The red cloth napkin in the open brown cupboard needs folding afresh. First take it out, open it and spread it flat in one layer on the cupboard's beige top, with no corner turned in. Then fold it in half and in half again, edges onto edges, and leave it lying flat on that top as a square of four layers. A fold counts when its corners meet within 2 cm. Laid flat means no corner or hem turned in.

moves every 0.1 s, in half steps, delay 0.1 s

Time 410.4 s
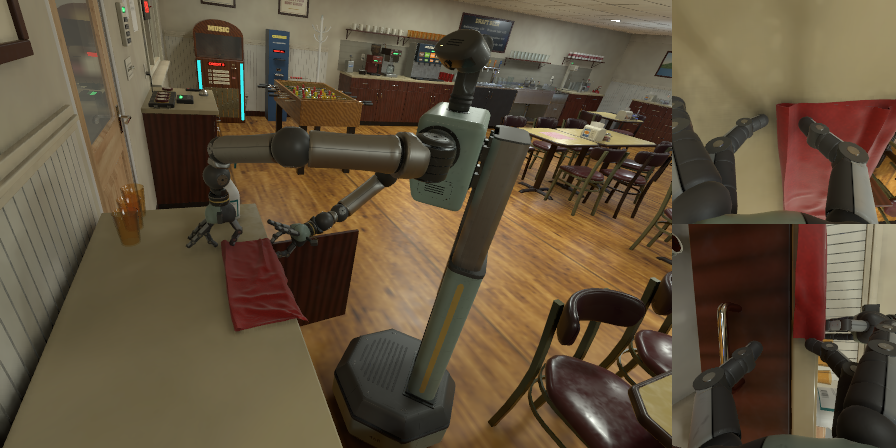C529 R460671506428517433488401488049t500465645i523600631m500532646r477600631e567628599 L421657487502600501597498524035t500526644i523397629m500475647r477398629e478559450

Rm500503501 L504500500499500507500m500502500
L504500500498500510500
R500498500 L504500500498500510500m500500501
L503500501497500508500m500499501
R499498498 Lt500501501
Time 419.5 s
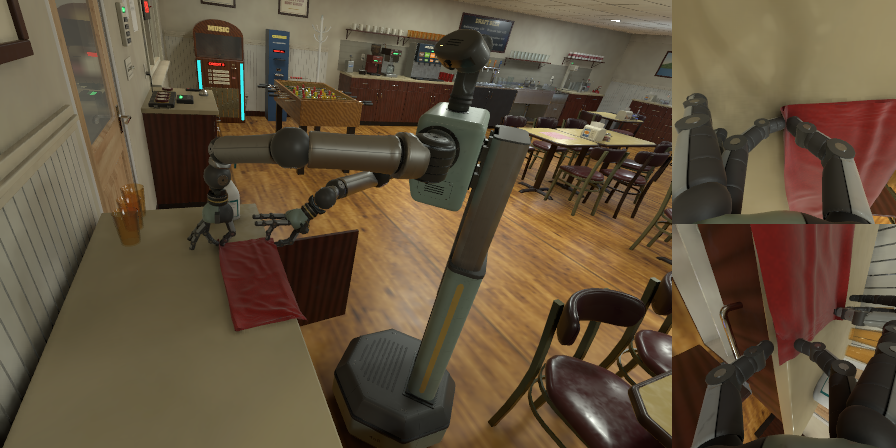C529 R460660501428564472440423477023t500479645i523603629m500519647r477603629e557624588 L417657486495600499597506524000t500511643i523411640m500495644r477423645e479559448

R498502510
R499502512501502502500
hold
R501498502500500500500
hold
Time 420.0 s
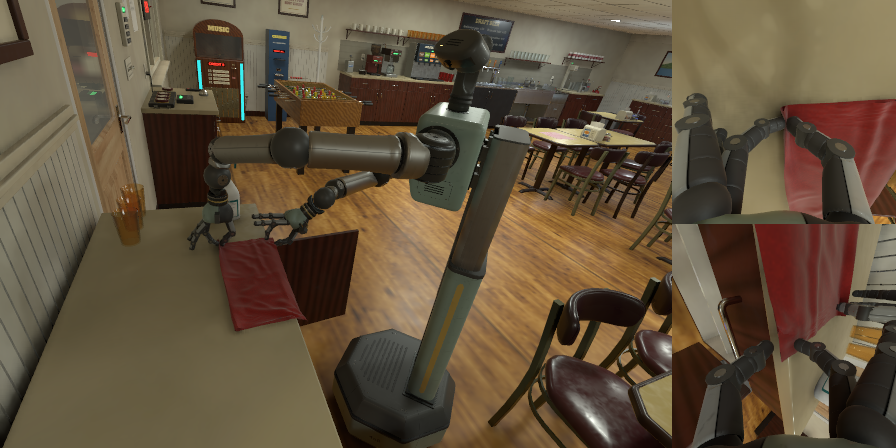C529 R459661503428564474440423477023t500479645i523603629m500519647r477603629e557624589 L417657486495600499597505524000t500511643i523411640m500495644r477423645e479559448

hold
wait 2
R503500501
R503502501
R503502501
hold
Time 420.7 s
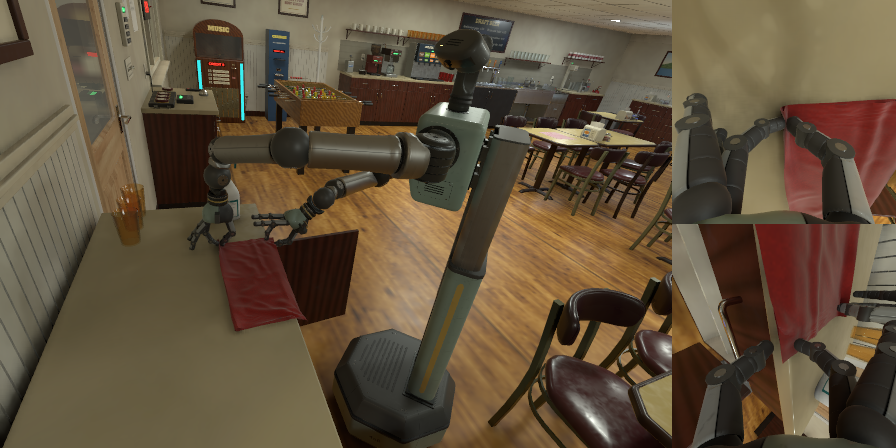C529 R458661503429565473440424477023t500479645i523603629m500519647r477603629e557624588 L417657486495600499597505524000t500511643i523411640m500495644r477423645e479559448

hold
hold
R503500501
hold
hold
R503500501
hold
hold
Rm500499499
R503500501
hold
R503500501
hold
Rm500498500
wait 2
